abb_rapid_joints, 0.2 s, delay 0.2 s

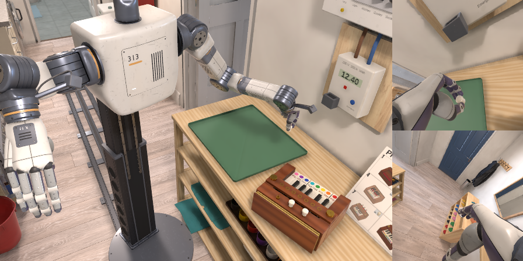R joints 116 95 -83 132 -101 95 -127, 390 -410 577, 0 0 -100, 94 -34 0, 96, tips 15 -12 123, 21 106 124, 4 106 125, -13 107 122, -28 104 102. L joints -10 38 11 108 2 -110 97, 347 541 222, 0 0 -100, 26 -96 0, 12, tips 15 -32 124, 24 -60 125, 6 -60 125, -10 -42 56, -22 -42 51. Torso joints 911. Base. Camera 905 -492 1056, -59 53 -61, 66 75 0
T_ROB_R: MoveAbsJ [115.7,94.9,-83.2,131.9,-100.7,94.5,-127.0], vmax, fine, tool0;
T_ROB_R: g_MoveTo 96.0;
T_ROB_R: Set_thumb [15.0,-12.1,123.1];
T_ROB_R: Set_index [21.1,105.7,124.2];
T_ROB_R: Set_middle [4.0,106.3,125.3];
T_ROB_R: Set_ring [-12.5,106.7,121.6];
T_ROB_R: Set_little [-28.1,104.4,102.2];
T_ROB_L: MoveAbsJ [-9.6,38.0,11.5,108.4,2.1,-110.3,97.1], vmax, fine, tool0;
T_ROB_L: g_MoveTo 12.4;
T_ROB_L: Set_thumb [15.0,-32.4,123.7];
T_ROB_L: Set_index [23.7,-59.9,125.1];
T_ROB_L: Set_middle [6.4,-59.7,124.7];
T_ROB_L: Set_ring [-10.5,-42.2,56.2];
T_ROB_L: Set_little [-21.9,-41.6,51.4];
Set_torso [911.3];
Set_base [0.0,0.0,0.0];

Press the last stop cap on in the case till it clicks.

T_ROB_R: MoveAbsJ [115.6,95.0,-83.3,131.9,-100.8,94.4,-127.0], vmax, fine, tool0;
T_ROB_R: Set_thumb [14.9,-12.0,123.1];
T_ROB_L: MoveAbsJ [3.1,38.3,-7.3,105.9,2.5,-113.0,102.6], vmax, fine, tool0;
T_ROB_L: g_MoveTo 0.2;
T_ROB_L: Set_thumb [16.2,-48.9,117.8];
T_ROB_L: Set_index [22.7,-51.8,122.2];
T_ROB_L: Set_middle [6.0,-51.7,121.0];
T_ROB_L: Set_ring [-10.7,-42.5,55.9];
T_ROB_L: Set_little [-21.2,-40.7,52.2];
Set_torso [912.2];
Set_base [0.1,0.0,0.0];
